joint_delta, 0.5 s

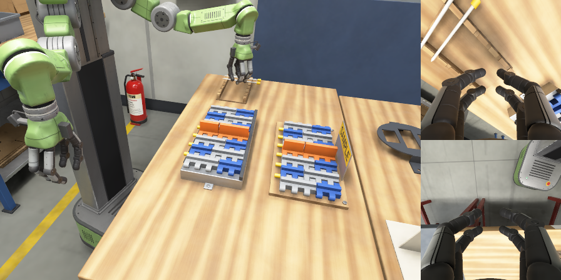R joints 46 -24 74 62 121 146 -30, 343 -474 972, 0 0 -100, -25 97 0, 31, tips 19 -24 147, 18 24 147, -18 23 147, -18 -24 146. L joints 14 -27 80 50 133 130 -92, 455 292 938, 0 0 -100, 86 -51 0, 18, tips 18 17 147, 18 -17 146, -18 -17 146, -18 17 147. Torso joints 791. Base. Camera 877 -775 1434, -37 73 -58, 88 47 3

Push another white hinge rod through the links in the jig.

R500500500500500500500499i500499500m500500500r500501500 L632614490351545426038499t500500500i500500500r500500500 B500500500
